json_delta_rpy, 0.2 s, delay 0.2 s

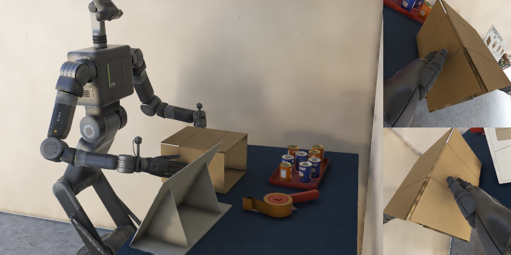R 363 -109 873, -16 96 -24, 97 12 -19, 33, tips 55 104 75, 26 146 94, 3 157 98, -18 145 97, -40 121 88. L 371 160 872, -23 -94 -25, -96 18 19, 30, tips 55 -104 74, 26 -144 96, 2 -152 104, -18 -145 97, -39 -119 90. Base. Camera 1248 -1708 1592, -41 86 -30, 91 42 -4

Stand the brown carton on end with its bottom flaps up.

{"right": {"position": {"x": 5.8, "y": 1.1, "z": 51.8}, "rotation": {"roll": 0.6, "pitch": 10.6, "yaw": 0.3}, "grip": 0.29, "index": {"index_x": 0.0, "index_y": -1.6, "index_z": 2.0}, "middle": {"middle_x": 0.5, "middle_y": -0.5, "middle_z": 1.1}, "little": {"little_x": 0.2, "little_y": 1.6, "little_z": -2.2}}, "left": {"position": {"x": 4.8, "y": 1.3, "z": 50.8}, "rotation": {"roll": 0.3, "pitch": 10.9, "yaw": 0.2}, "grip": 0.30, "middle": {"middle_x": 1.0, "middle_y": 0.3, "middle_z": -0.8}, "little": {"little_x": 0.1, "little_y": 1.0, "little_z": 0.4}}}
